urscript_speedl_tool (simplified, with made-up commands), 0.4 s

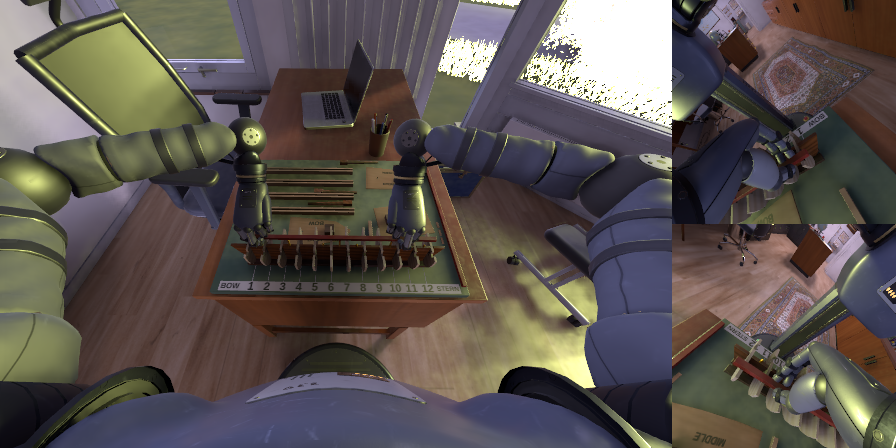R 163 458 283, 0 100 0, -1 0 -100, 6, tips 15 35 125, 25 55 127, 6 58 123, -10 43 56, -22 42 51. L -190 457 287, 0 100 0, 1 0 100, 5, tips 15 -35 124, 24 -55 125, 6 -55 125, -10 -43 56, -22 -41 51. Base. Head 0 54. Camera 567, 0 82 58, 100 0 0

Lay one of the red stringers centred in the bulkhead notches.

right: speedl(in_tool([0.001, 0.000, 0.004, 0.00, 0.00, 0.00]), a=5)
right: rq_move(233)
right: set_thumb([-0.004, -0.036, 0.009])
right: set_index([0.007, 0.033, 0.013])
right: set_middle([0.000, 0.003, -0.002])
right: set_ring([0.000, 0.000, 0.000])
right: set_little([0.000, 0.000, 0.000])
left: speedl(in_tool([0.000, 0.000, 0.004, 0.00, 0.00, 0.00]), a=5)
left: rq_move(238)
left: set_thumb([-0.004, 0.040, 0.011])
left: set_index([0.005, -0.023, 0.008])
left: set_middle([0.002, -0.019, 0.009])
left: set_ring([0.000, 0.000, 0.000])
left: set_little([0.000, 0.000, 0.000])
set_base([0.000, 0.000, 0.000])
set_head([0.00, 0.00])
